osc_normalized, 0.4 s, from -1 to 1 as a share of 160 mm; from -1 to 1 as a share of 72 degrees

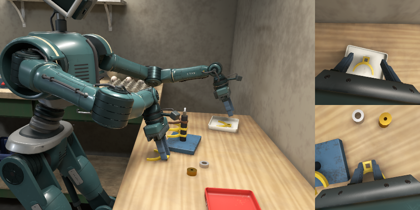R 426 -55 16, 34 -4 -94, -14 -99 0, 25. L 672 354 79, 43 -6 -90, -13 -99 0, 80. Base. Camera 539 -948 441, -16 95 -27, 98 17 4

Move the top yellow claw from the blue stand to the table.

[0.000, 0.000, 0.000, 0.000, 0.000, 0.000, 0.14, 0.000, 0.000, 0.000, 0.000, 0.000, 0.000, -0.45, 0.000, 0.000, 0.000]
